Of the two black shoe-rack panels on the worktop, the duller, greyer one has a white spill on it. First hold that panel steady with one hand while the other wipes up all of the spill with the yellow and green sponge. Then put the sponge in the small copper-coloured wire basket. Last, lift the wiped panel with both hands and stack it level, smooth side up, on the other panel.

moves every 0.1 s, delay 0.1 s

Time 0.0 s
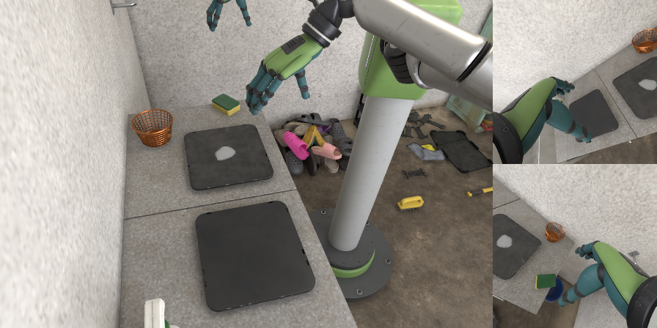C544 R484607520500600500404500471096t515488623i521606624m504606625r487607622l472604602e537598597 L514596400501600500596499528096t515512623i521394624m504394625r487393622l472396602e607571362

hold
Le495508497
Le488520494
Le483527492
Le483526494
L500500500e484523496
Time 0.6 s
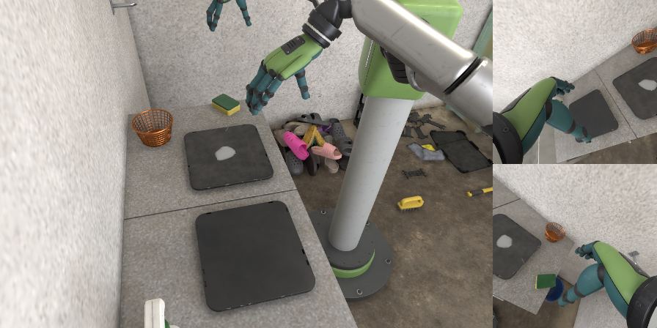C544 R484607520500600500404500471096t515488623i521606624m504606625r487607622l472604602e537598597 L514596400500600501596500528096t515512623i521394624m504394625r487393622l472396602e603578360

L500501499e486520497
Le487517498
Le488514499
Le489512499
Le491511500
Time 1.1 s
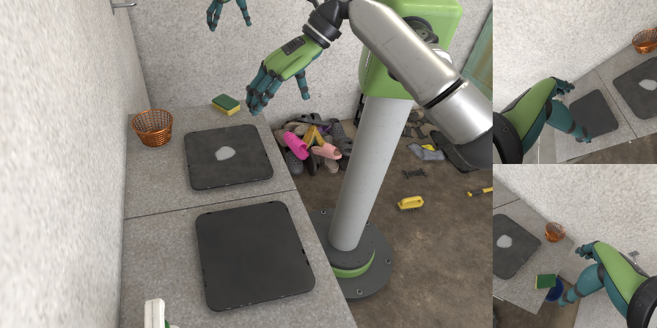C544 R484607520500600500404500471096t515488623i521606624m504606625r487607622l472604602e537598597 L514596400500600500596500527096t515512623i521394624m504394625r487393622l472396602e595590358

Le492509500
Le493508500
Le494507500
L500501500501500500500e494507500
Le495507500
